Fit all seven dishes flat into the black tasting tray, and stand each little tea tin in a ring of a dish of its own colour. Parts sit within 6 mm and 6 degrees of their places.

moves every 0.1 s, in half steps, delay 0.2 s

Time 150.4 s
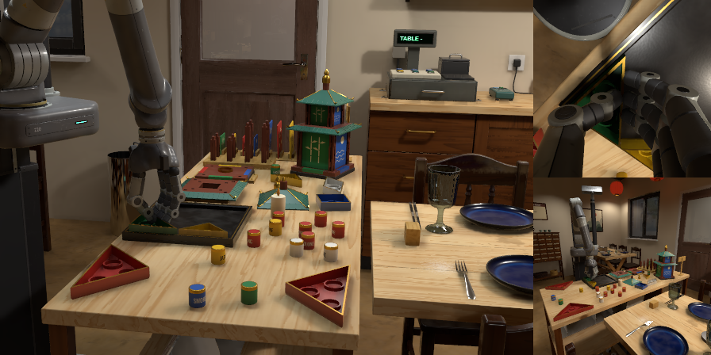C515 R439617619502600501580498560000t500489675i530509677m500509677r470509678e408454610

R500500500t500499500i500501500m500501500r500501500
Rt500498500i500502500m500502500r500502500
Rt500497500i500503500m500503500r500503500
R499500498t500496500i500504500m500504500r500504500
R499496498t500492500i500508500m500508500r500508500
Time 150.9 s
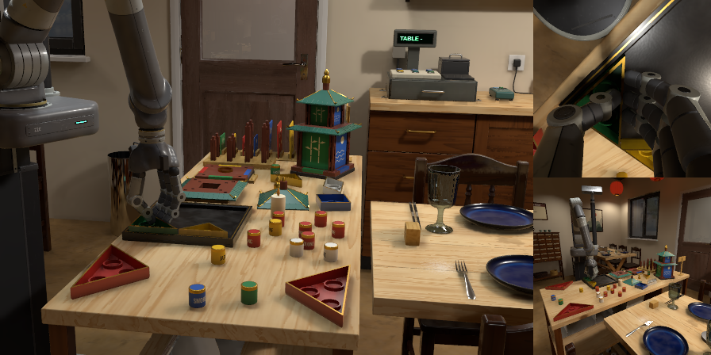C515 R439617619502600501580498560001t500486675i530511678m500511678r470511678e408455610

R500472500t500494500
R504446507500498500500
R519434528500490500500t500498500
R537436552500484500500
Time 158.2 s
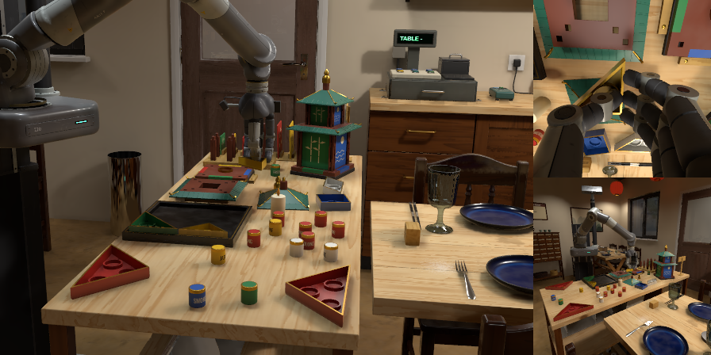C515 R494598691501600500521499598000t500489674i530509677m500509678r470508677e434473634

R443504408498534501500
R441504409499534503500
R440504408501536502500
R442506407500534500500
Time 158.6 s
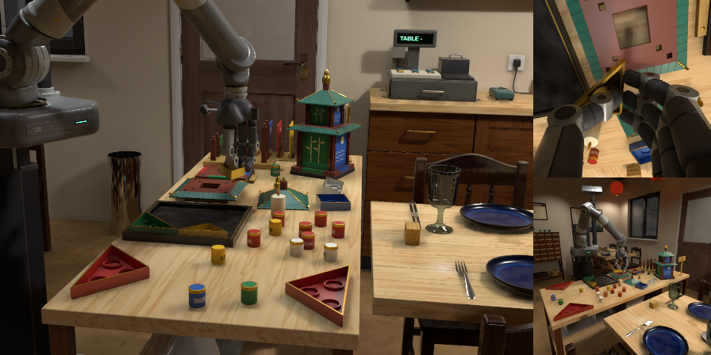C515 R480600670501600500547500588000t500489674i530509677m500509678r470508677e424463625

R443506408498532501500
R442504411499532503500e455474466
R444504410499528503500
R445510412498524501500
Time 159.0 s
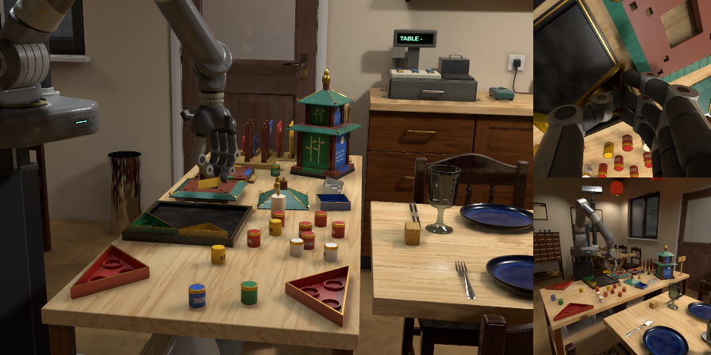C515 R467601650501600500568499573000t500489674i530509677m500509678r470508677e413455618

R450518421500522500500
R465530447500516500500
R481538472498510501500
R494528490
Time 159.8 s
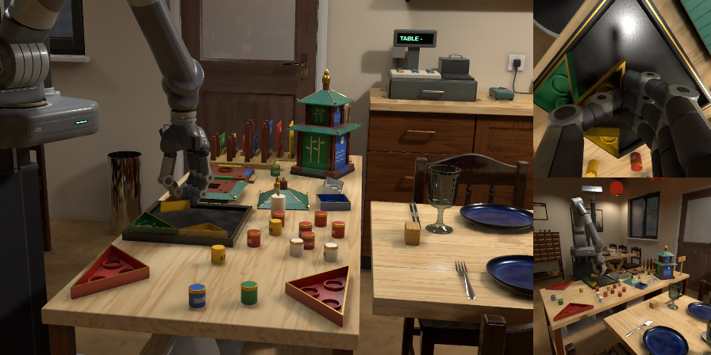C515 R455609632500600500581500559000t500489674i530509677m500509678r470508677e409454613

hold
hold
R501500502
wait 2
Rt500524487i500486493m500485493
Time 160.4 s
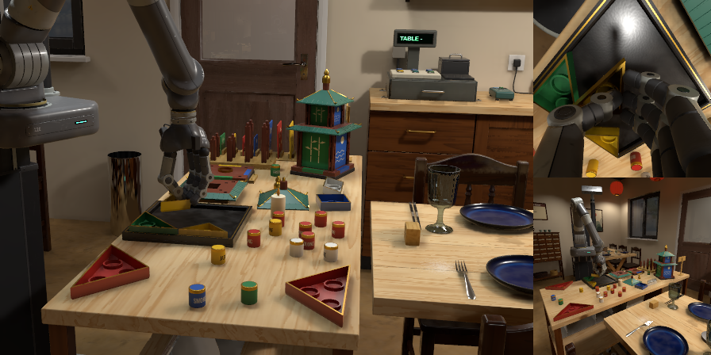C515 R455609633500600500580500559000t500489674i530509677m500509678r470508677e409454613

R499500498502500499500
R499506498505498497500
R499514498506498494500
R499522498
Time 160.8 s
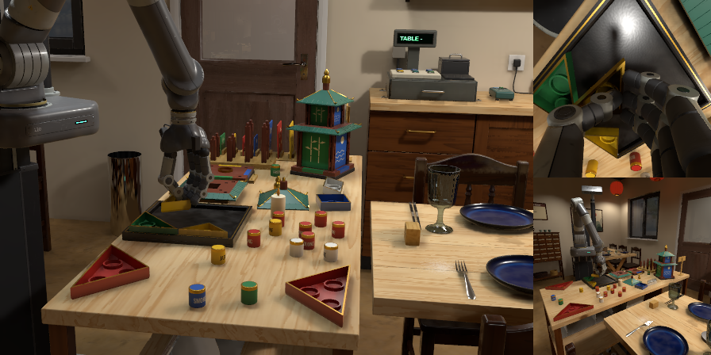C515 R455609632501600501580498560000t500489674i530509677m500508677r470508677e409455612

R498526501
R498526501
R499520498
R500514500
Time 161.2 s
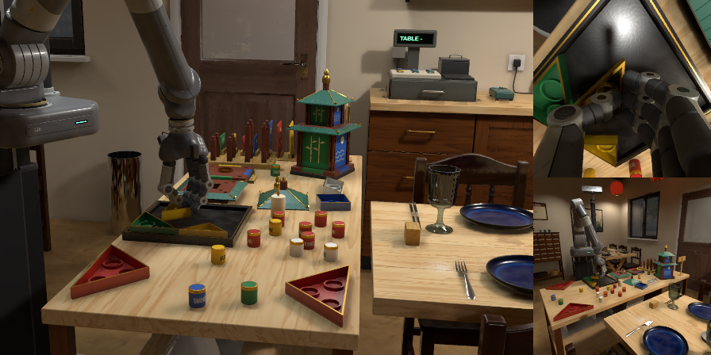C515 R455615632503600503580496560000t500489674i530509677m500508677r470508677e413457612

R500508500
hold
hold
hold
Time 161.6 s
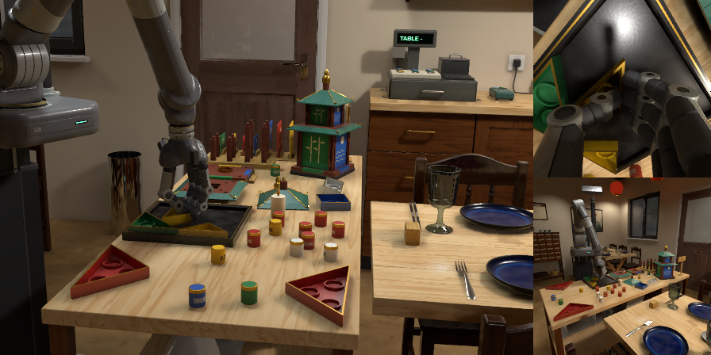C515 R455617632503600503580496560000t500489674i530509677m500508677r470508677e415459612

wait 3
R497498499
hold
R500500500
hold
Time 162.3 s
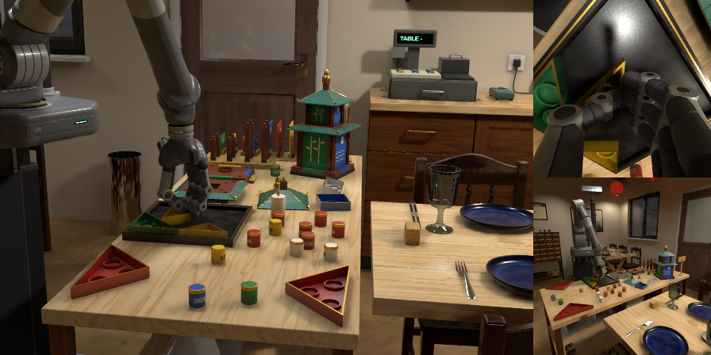C515 R455617632503600503580496560000t500489674i530509677m500508677r470508677e414458612

Rt500514494i500492497m500492497r500492497
Rt500501500i500499500m500499500r500499500
R500500500t500499500i500501500m500501500r500501500
R500502500t500498500i500503500m500503500r500502500
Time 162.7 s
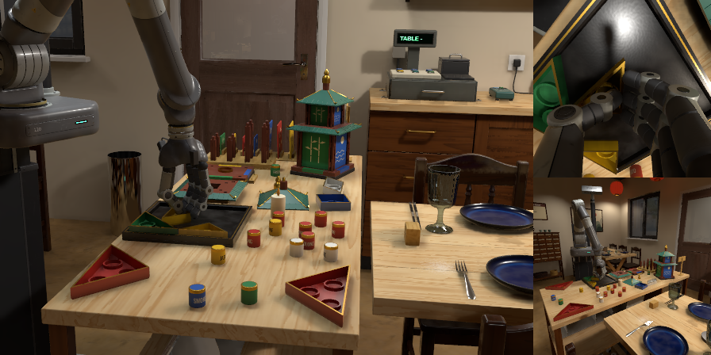C515 R455617632503600503580496560000t500488675i530509677m500509678r470508678e415459612

Rt500497499i500504499m500504499r500504499
Rt500493500i500508500m500509500r500510500
R500488500t500491500
R500460500t500494501i500506501
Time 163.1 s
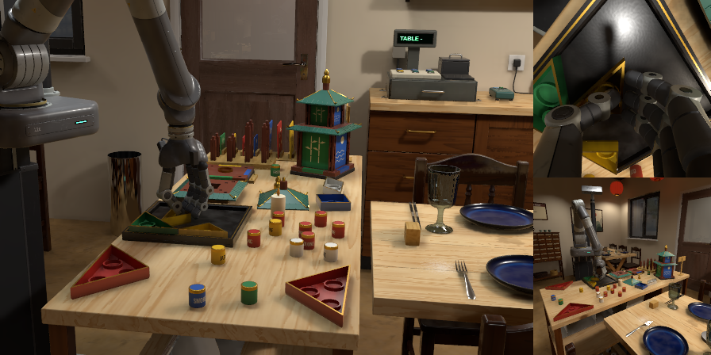C515 R455617632503600503580496560006t500484675i530513677m500513677r470512677e415459612

R509436504502502499500
R530422513502508499500
R557428523502510499500
R581450532502512499500
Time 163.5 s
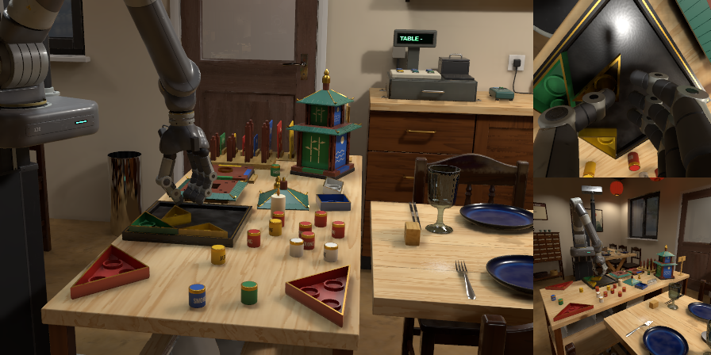C515 R458604633504600503582495558018t500478676i530519678m500519678r470519678e406452612

R595474537503512498500
R599490540502514496500
R599496540502514496500
R599498540502516496500e554540510
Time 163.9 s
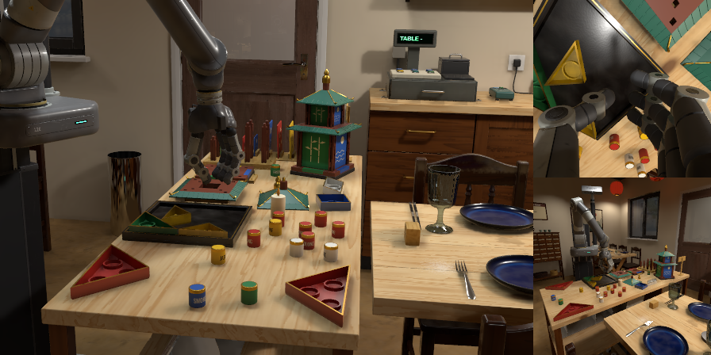C515 R478597641506600504587493549018t500478676i530519678m500519678r470519678e411456614

R600500537501516495500
R598500538501516495500
R599500540501516495500
R599500540500516493500
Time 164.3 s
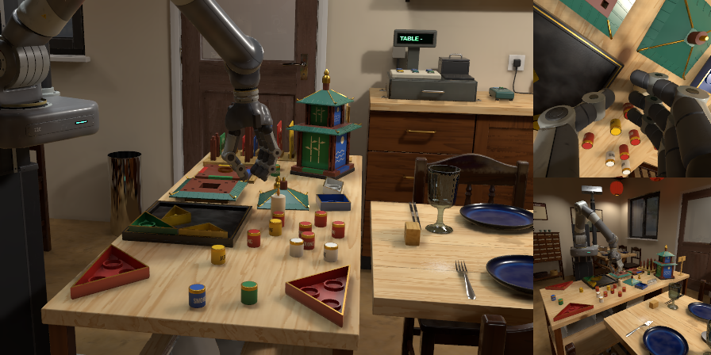C515 R500597649509600504592490538018t500478676i530519678m500519678r470519678e424465617

R599500540502516492500
R599498540502516492500
R598500538500516493500
R599500540500514493500
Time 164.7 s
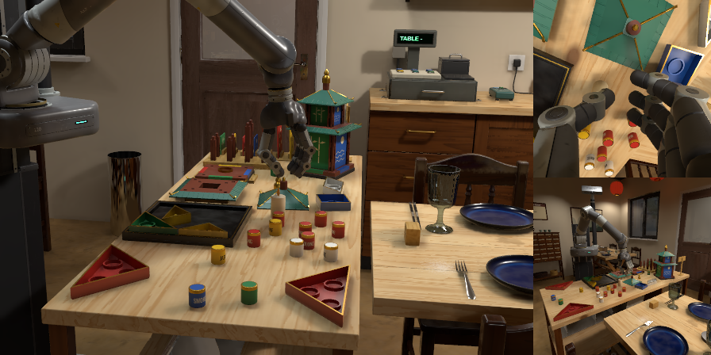C515 R523597658513599504596486526018t500478676i530519678m500519678r470519678e435476625

R598502538501512495500
R589508534500512496500
R582518531499512494500
R572534528499510494500
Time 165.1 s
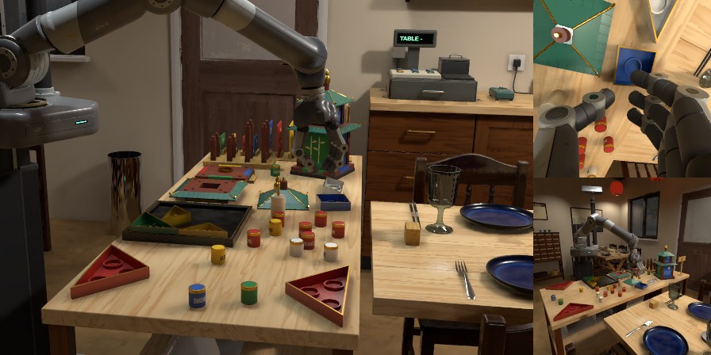C515 R544598666515599503597484516018t500478676i530519678m500519678r470519678e446493636

R560550523501508495500
R539556512500506496500
R518552503
R504532500501502497500
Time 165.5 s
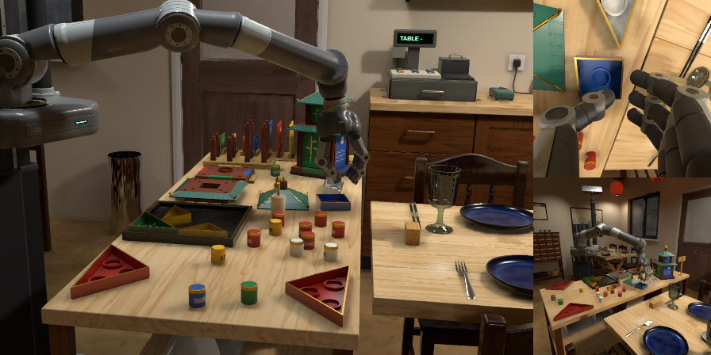C515 R557608671518598502598482509018t500478676i530519678m500519678r470519678e452514646

R502512499
hold
hold
R500514500t500502500i500498500m500498500r500497500
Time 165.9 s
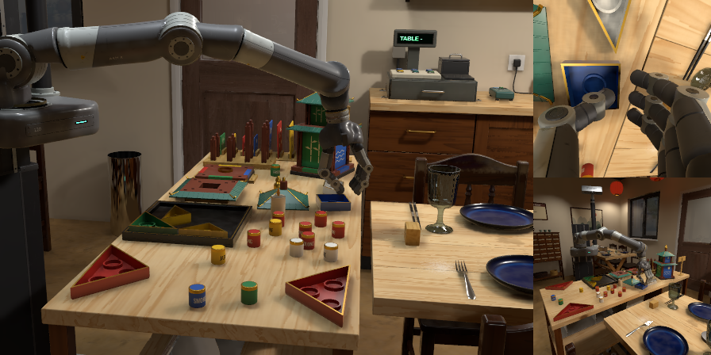C515 R558612671519598502598481508018t500478676i530519678m500519678r470519678e452518647

R498528501499498498500t500505500i500495500m500495500r500495500
R499532503r500495500
R501524502t500505500i500495500m500495500r500495500
R500516500t500505500i500495500m500495500r500495500
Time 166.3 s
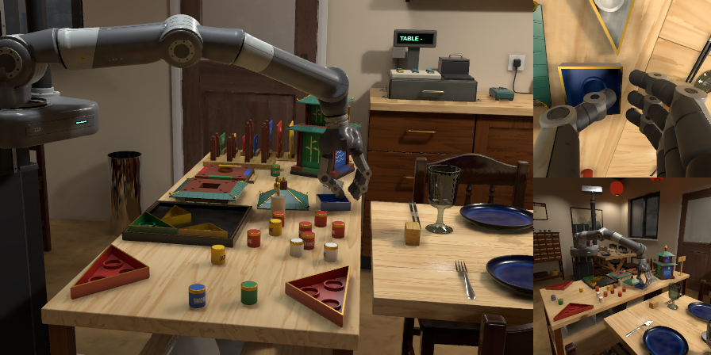C515 R558617671519598502598481509011t500481676i530515678m500516678r470515678e453520647

R499510498t500505500i500495500m500495500r500495500
Rt500504500i500495500m500495500r500495500
Rt500499501i500495500m500495500r500495500
Rt500508497i500495498m500495498r500495498
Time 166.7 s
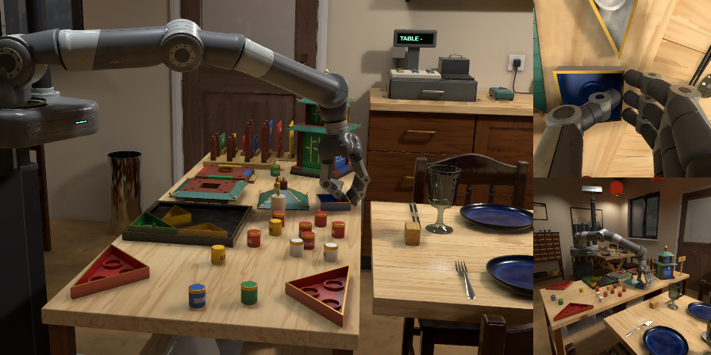C515 R558619671519598502598481509001t500487675i530511678m500511678r470511678e453522647

Rt500519490i500491495m500491495r500490495
Rt500527485i500487493m500487493r500487493
hold
Rt500526486i500486494m500486494r500486494
R500496500
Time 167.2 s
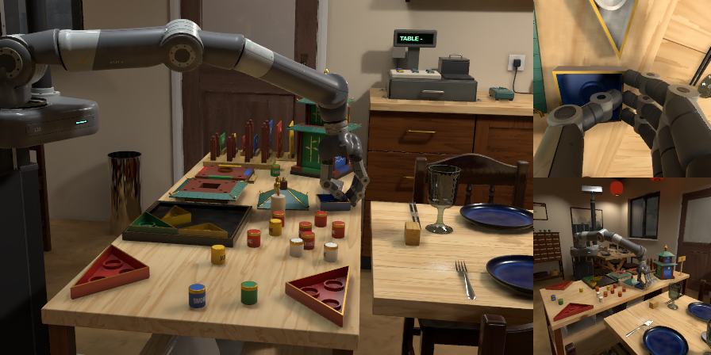C515 R558619671519598502598481509000t500489674i530509677m500509677r470509678e453522647

R500474500t500525486
R499446498
R489422493500496500500
R476410486501492502500e485416462
R457414474501490502500e477400448
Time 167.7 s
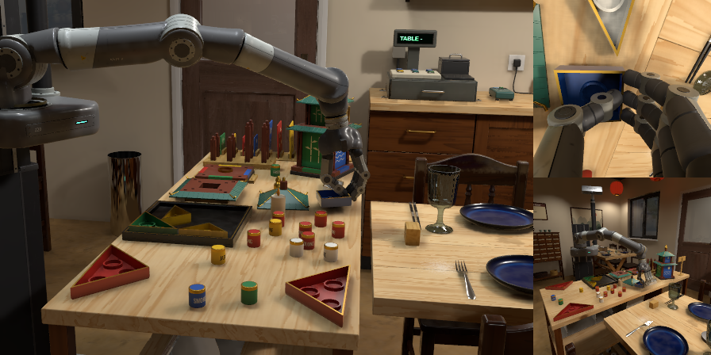C515 R557612671520598502598480510000t500489674i530509677m500509677r470509678e452513645

R440430463499490503500
R426448455500488504500
R418464450500488504500
R415480448500486504500
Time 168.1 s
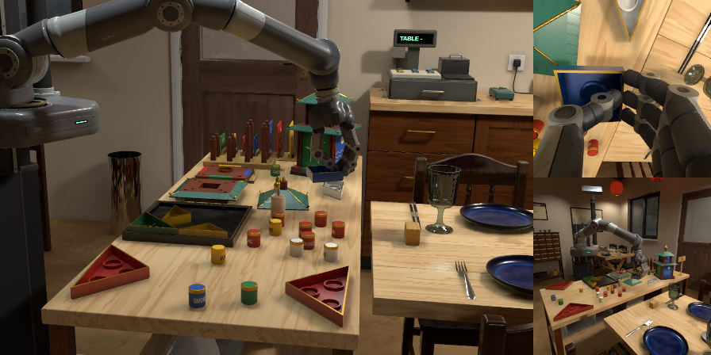C515 R547595665519598503597481517000t500489674i530509677m500509677r470509678e444489633

R413490449500486504500
R412496447499486503500
R412500447498486504500
R412500447499486505500
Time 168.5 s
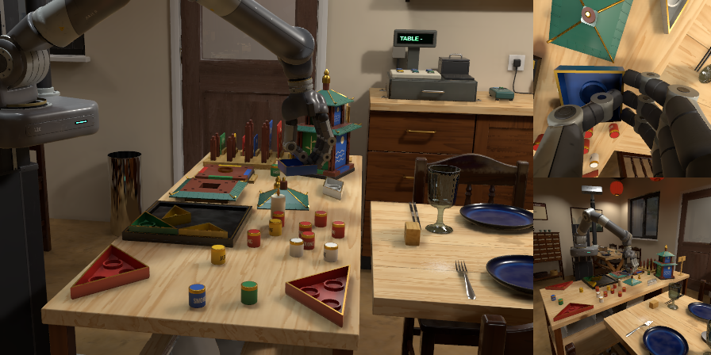C515 R527591654517598505594482528000t500489674i530509677m500509677r470509678e432473622

R413500449500484504500
R412500447500484504500
R412498447499486505500e447466459
R414498446499486505500
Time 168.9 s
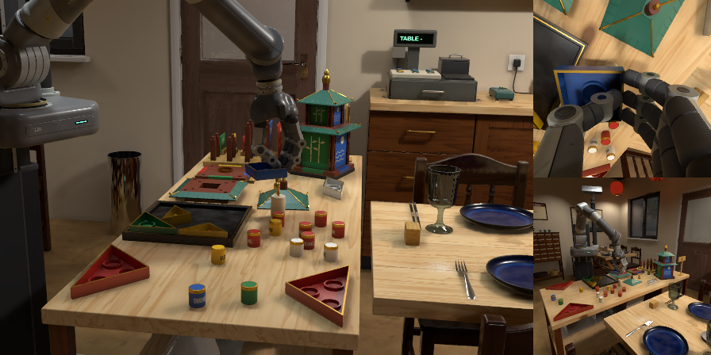C515 R507591642515599506591484539000t500489674i530509677m500509677r470509678e420462613

R415500448499486503500
R413502449499486503500
R413508449500486504500
R417520448500488504500
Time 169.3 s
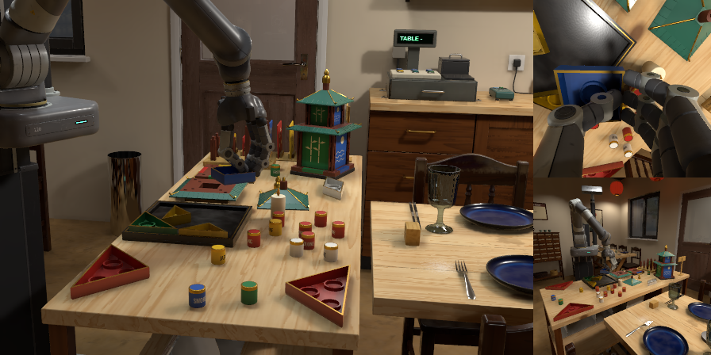C515 R487591631513599506586486548000t500489674i530509677m500509677r470509678e406455607

R424534452499490503500
R438552464499490503500
R457564477498492504500
R479562487498496504500
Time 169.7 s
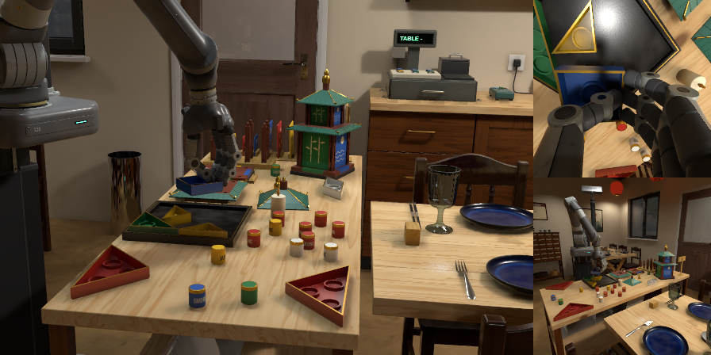C515 R469597620511599507582487556000t500489674i530509677m500509677r470509678e400453601

R493548495498498501500
R497524499
R498506501
hold
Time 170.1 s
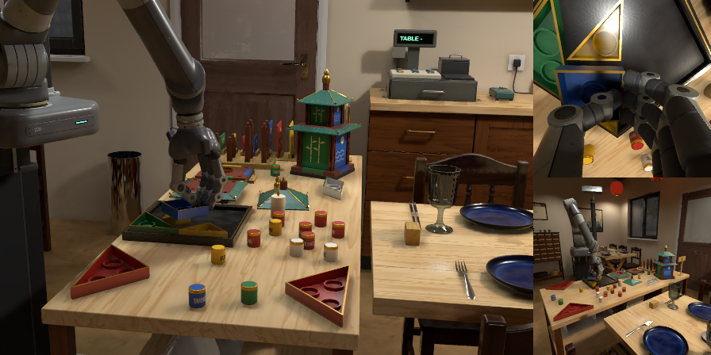C515 R465609618509599507580488559000t500489674i530509677m500509677r470509678e406458600

hold
R500502500501498497500
R500508500
R499518498501498497500
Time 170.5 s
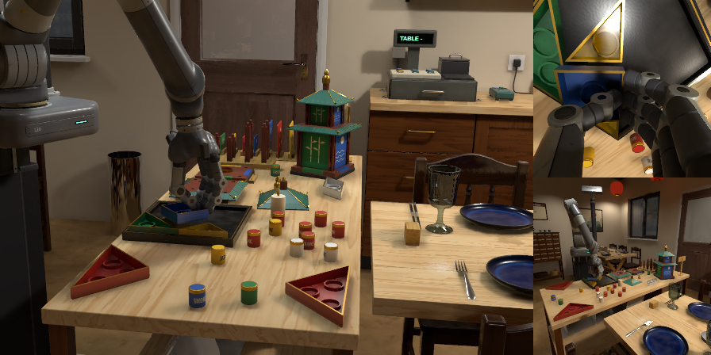C515 R465610618510599507579487559000t500489674i530509677m500509677r470509678e406458600

R502524499
R500526500500500500500
R500522500
R499516498
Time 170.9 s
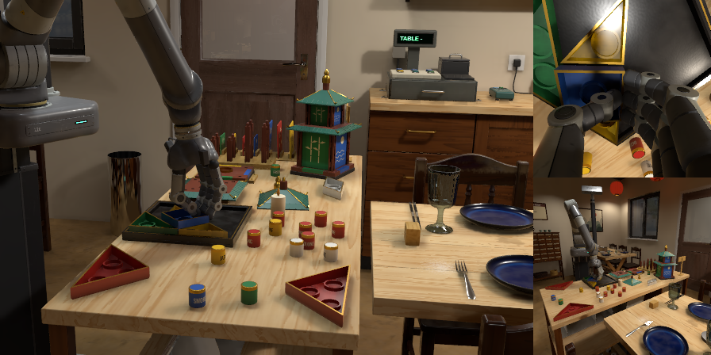C515 R465615618511599508579486560000t500489674i530509677m500509677r470509678e409461599

R498510501
hold
hold
R500498500
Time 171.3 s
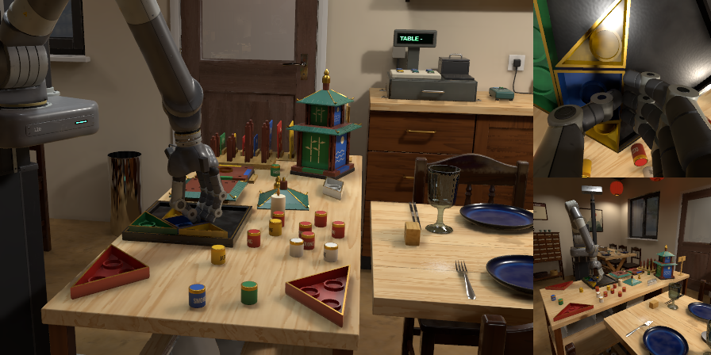C515 R465617618511599508579486560000t500489674i530509677m500509677r470509678e411462599

hold
R500500500t500519490i500489495m500490495r500489495
Rt500507498i500496499m500496499r500496499
R500502500t500499500i500501500m500501500r500501500
Rt500498500i500502500m500502500r500502500
Rt500497500i500503500m500503500r500503500
Rt500496500i500504500m500504500r500504500
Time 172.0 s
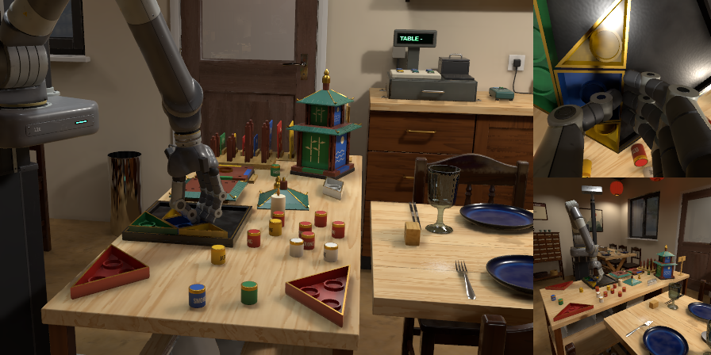C515 R465617618511599508579486560001t500486675i530511678m500511678r470510678e411462599

R500496500t500491500i500508500m500508500r500509500
R500472500500504500500t500489501
R503448494500510500500
R515436470501528502500t500498500
R533438444503550505500t500501500
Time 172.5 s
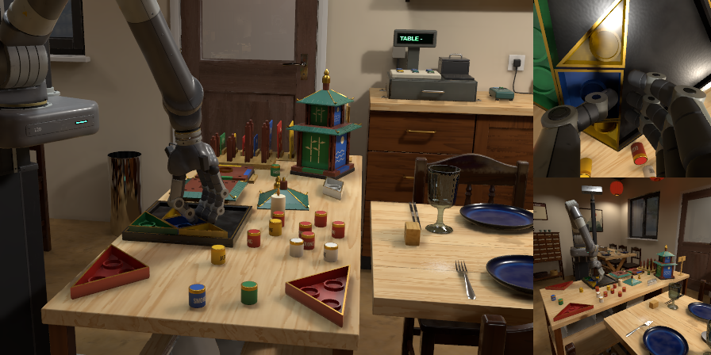C515 R465613618511599507580486558016t500478675i530518678m500518678r470518678e407458600

R546460427505562504500
R551484420505566504500
R548496419505568504500m500501500
R547500422504568502500e521522484
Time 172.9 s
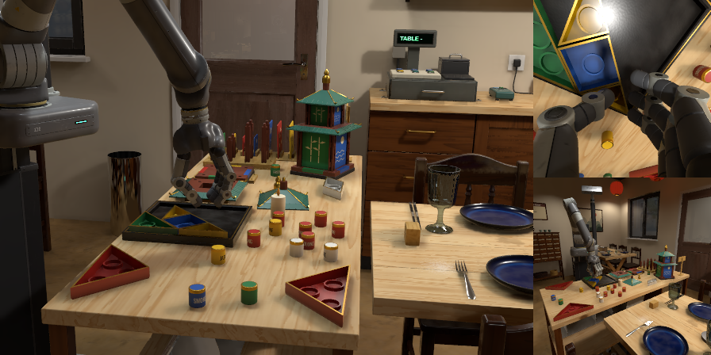C515 R472602605511599505597488523018t500478675i530519678m500519678r470520678e403457598

R545500426504566502500
R542500429505566501500
R540500433504566500500
R539500436502566499500
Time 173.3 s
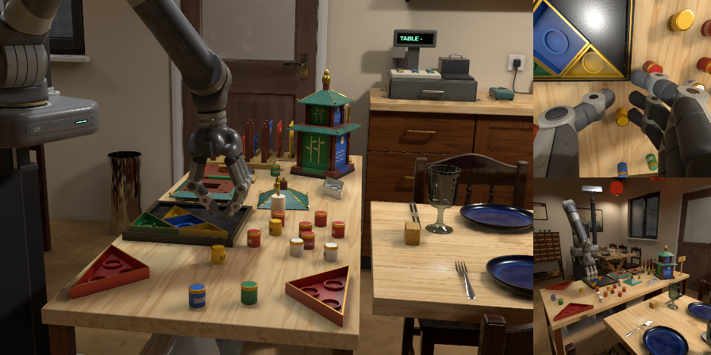C515 R483602587510599503595491471018t500478675i530519678m500520678r470520678e408463595

R539500436503568498500
R541498435503568498500
R538500434503566498500
R539500436505566497500
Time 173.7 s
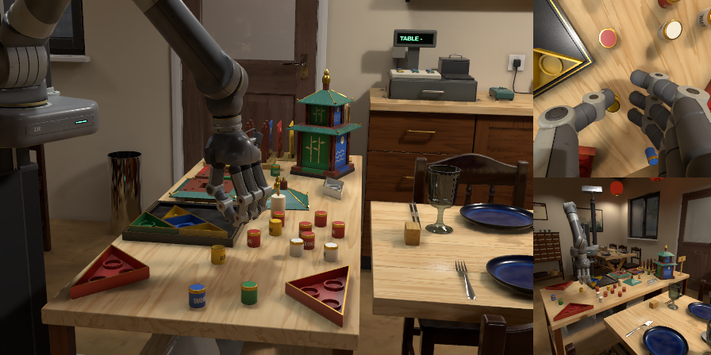C515 R491602573512599501567493426018t500478675i530519678m500520678r470520678e414468594

R539500436504568495500
R540500433502568496500
R540500433501566495500
R540500433501566495500
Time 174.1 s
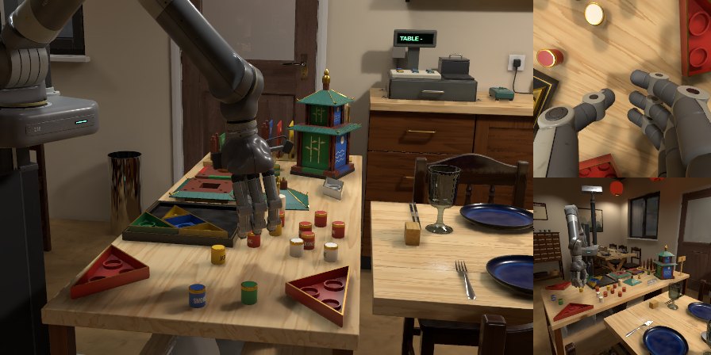C515 R500602558513599498521495402018t500478675i530519678m500520678r470520678e421475594

R542500429501566495500
R545500426499566494500
R548502424499566494500
R549502421499566494500
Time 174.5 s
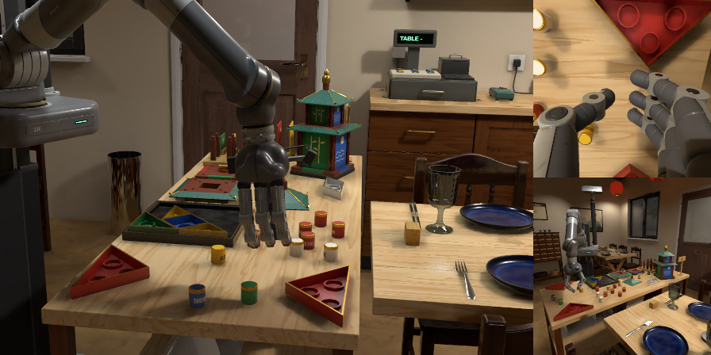C515 R509602542514599493469498405018t500478675i530519678m500520678r470520678e429486594

R542512429499556494500
R537522440497544495500
R529530454498536497500
R519540473498526497500
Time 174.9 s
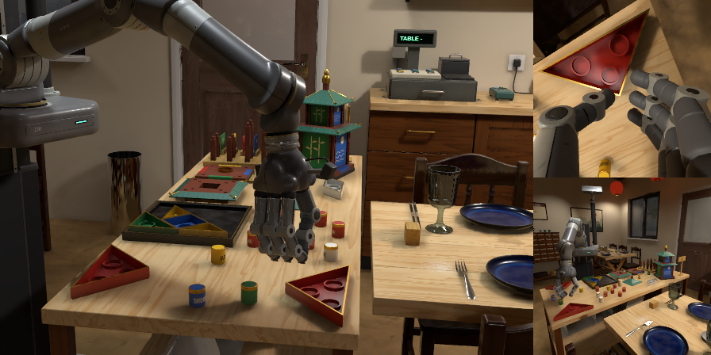C515 R519604525513598486430499429018t500478675i530519678m500520678r470520678e436506591

R508540486496516498500
R502520496
hold
hold
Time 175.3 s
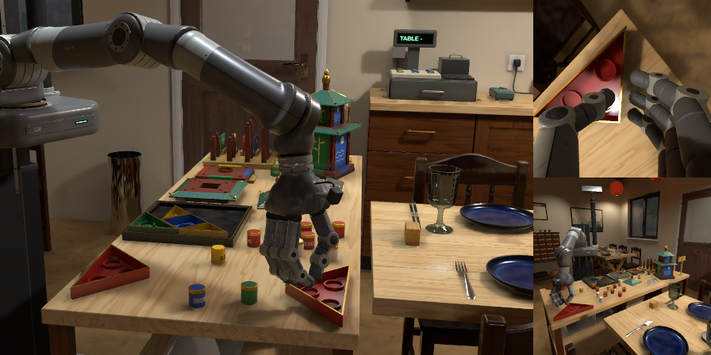C515 R522612520511598483418499443018t500478675i530519678m500520678r470520678e438518589

hold
R500516500t500504500i500496500m500496500r500495500
R499530498
R499532498i500496500m500496500r500495500
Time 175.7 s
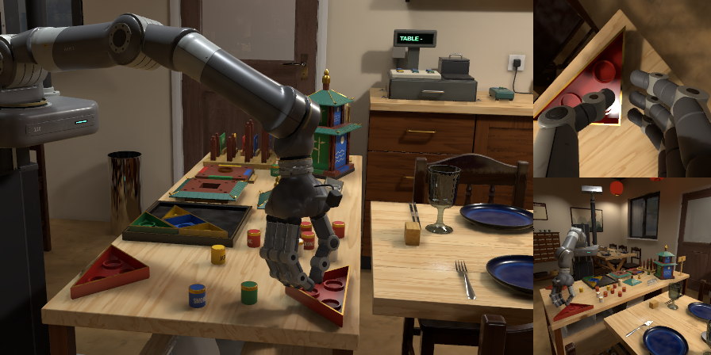C515 R522612520512598483418499442018t500478675i530519678m500520678r470520678e438518589

R500524500t500504500i500496500m500496500r500495500
R500516500t500504500i500496500m500496500r500495500
R500510500t500504500i500496500m500496500r500495500
R500506500t500504500i500496500m500496500r500495500
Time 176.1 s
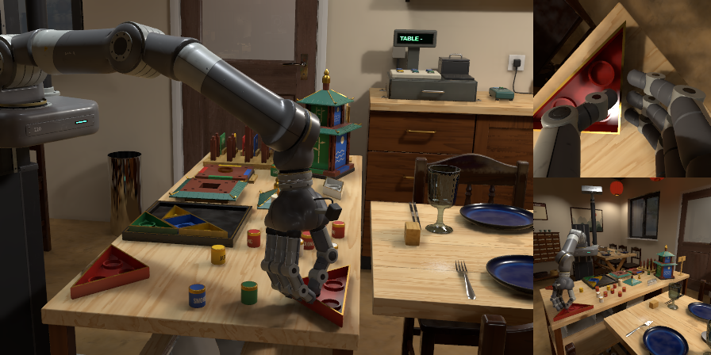C515 R522618520511598483418499442009t500483675i530514678m500515678r470514678e439522589

Rt500504500i500496500m500496500r500495500
Rt500499500i500496500m500496500
R500500500502502499500t500499500i500499500m500499500r500499499
Rt500510496i500496498m500496498r500494497
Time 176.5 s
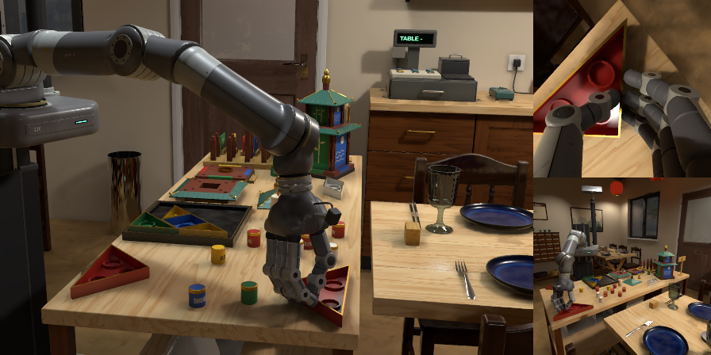C515 R522619520512598483418499442001t500486676i530510678m500510678r470509679e439522589

Rt500522490i500491496m500491496r500489495
Rt500529484i500487493m500487493r500485493
R500494500t500527485i500487494m500487494
R500472500500498500500i500486494m500486494r500484493
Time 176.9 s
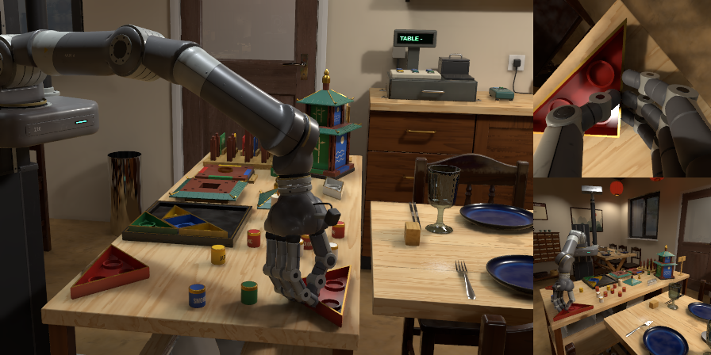C515 R522620520512598483418500443000t500488675i530509677m500509677r470508678e438523588

R499446503500496500500
R491434521499490498500m500487494
R481434539500482500500r500485493e480388518
R473444557502476499500e474386519
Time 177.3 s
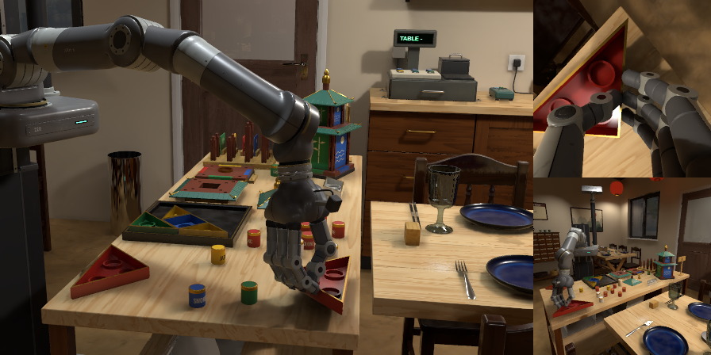C515 R521611521513598483420500440000t500488675i530509677m500508677r470508678e438512590

R465466571502474499500e471392526
R460484587502470499500e469404527
R457492594503466501500
R453498594503464501500
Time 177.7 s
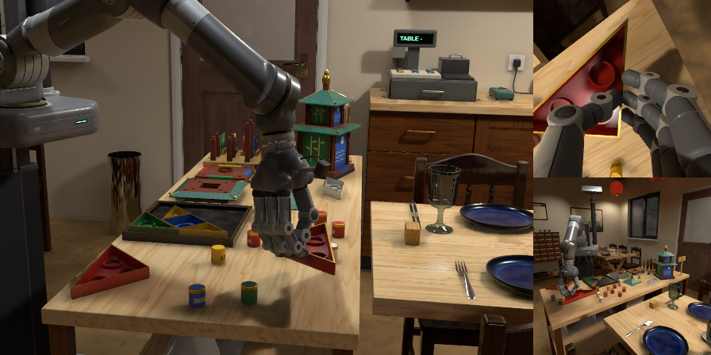C515 R515602537517598486434501425000t500488675i530508677m500508677r470508678e431487596

R453500594504462500500
R454500596504460500500
R455498595504458500500
R455498595505458501500
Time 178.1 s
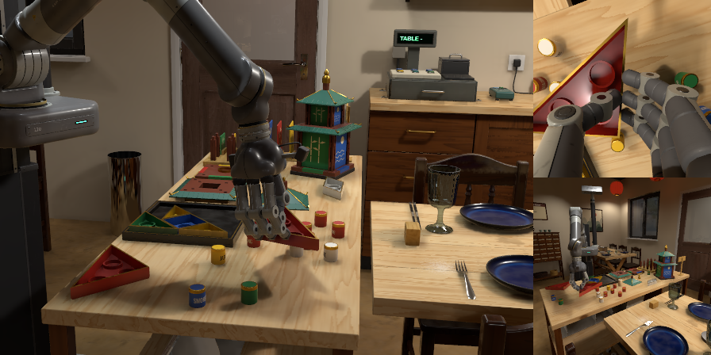C515 R505602559521598493459502409000t500488675i530508677m500508677r470508678e423472601

R457500594504456502500
R457500594503456501500
R455500595504458500500
R455498595505458501500
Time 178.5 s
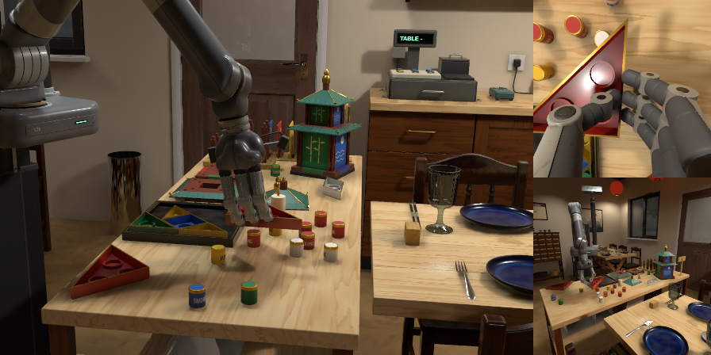C515 R496602581522598501492503400000t500488675i530508677m500508677r470508678e416464603

R457498594504458502500
R457500594504460502500
R456500597504462502500e482486501
R457498594504464502500e483486503
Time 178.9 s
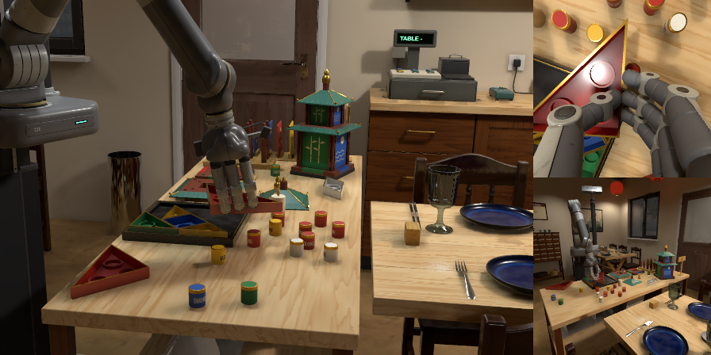C515 R486602603519598509524505403000t500488675i530508677m500508677r470508678e411458605

R457498594505464501500e490488510
R458500596505468501500e494488517
R460504590503472501500e499492519
R467512575501478502500e506500515
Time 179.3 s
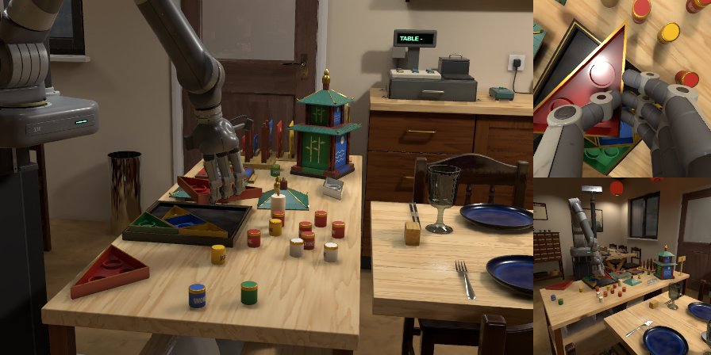C515 R477602624515598516549507413000t500488675i530508677m500508677r470508678e408455609

R479526547501486502500e519512505
R490530522503492501500e524518498
R495518507e513512495
hold
